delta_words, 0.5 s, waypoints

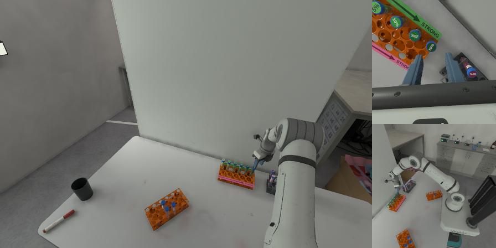R 426 731 634, -3 100 8, 91 -1 40, 36. Base. Camera 872, 0 57 82, 100 0 0

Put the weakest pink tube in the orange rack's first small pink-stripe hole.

R right 74 up 1 near 48 tipnear 4 cw 3 tipright 2
